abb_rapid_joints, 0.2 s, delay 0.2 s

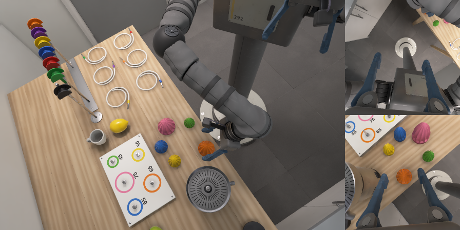R joints 99 -6 -106 72 -139 125 -83, 566 19 981, 21 -45 -87, -91 -42 0, 91. L joints 134 40 -81 113 -94 137 -146, 307 147 1301, 0 0 -100, 3 -100 0, 124. Camera 767 108 1782, -29 -29 -91, -44 88 -15
T_ROB_R: MoveAbsJ [99.0,-5.8,-106.1,71.7,-138.5,124.7,-83.3], vmax, fine, tool0;
T_ROB_R: g_MoveTo 91.0;
T_ROB_L: MoveAbsJ [134.0,40.1,-80.9,113.2,-94.0,137.2,-146.3], vmax, fine, tool0;
T_ROB_L: g_MoveTo 124.0;

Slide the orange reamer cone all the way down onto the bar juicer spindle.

T_ROB_R: MoveAbsJ [94.3,-6.3,-107.6,70.8,-140.0,121.1,-79.8], vmax, fine, tool0;
